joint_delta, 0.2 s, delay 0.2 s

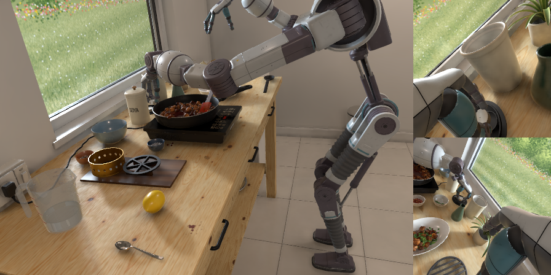R joints 74 57 -21 106 80 -92 -2, 681 -366 1214, 0 -1 -100, 82 58 -1, 119, tips 21 -14 152, 30 130 154, 6 130 155. L joints 86 20 -60 62 56 -60 7, 954 58 936, -1 0 -100, -89 46 1, 30, tips 21 -31 153, 30 -79 155, 6 -82 154. Torso joints 495. Base. Camera 122 1514 1461, 32 -84 -43, -95 -31 -10

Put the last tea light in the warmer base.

R500500500501500500500500t500500500i500500500m500500500 L489492499488493515497485t500491498i500505499m500505499 B500500500
